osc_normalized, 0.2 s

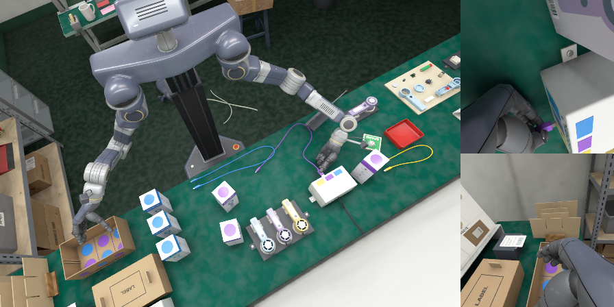R 426 -518 247, 71 -2 -71, -3 -100 0, 93, tips 15 -7 124, 21 101 125, 3 100 125, -13 101 122, -27 98 106. L 508 409 41, 45 -89 -10, 0 -11 99, 0, tips 16 -36 124, 16 -55 126, 5 -39 107, -10 -41 57, -22 -41 51. Base. Camera 766 -14 1111, -44 7 -90, 39 91 -12

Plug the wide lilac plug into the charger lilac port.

[0.000, 0.000, 0.000, 0.000, 0.000, 0.000, -0.94, 0.000, 0.000, 0.000, 0.000, 0.000, 0.000, 0.000, 0.000, 0.000, 0.000, 0.000, 0.000, 0.000, 0.000, 0.000, 0.024, 0.000, -0.005, 0.018, -0.002, 0.013, 1.00, 0.000, 0.000, 0.000, 0.000, 0.000, 0.000, 0.000, 0.000, 0.000, 0.000, 0.000, 0.000, 0.000, 0.000, 0.000, 0.000, 0.000, 0.000]
